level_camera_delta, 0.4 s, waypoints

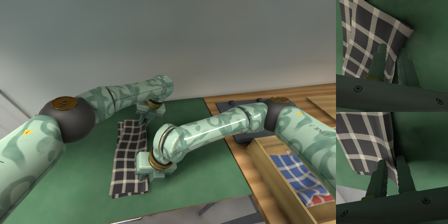R -75 466 151, -41 91 -8, 89 42 15, 16. L -111 465 379, -41 91 -7, 89 42 16, 18. Base. Head -10 46. Camera 491, 0 72 69, 100 0 0

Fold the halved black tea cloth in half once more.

R528470505502500487506 L521471504502500483503 B500500500
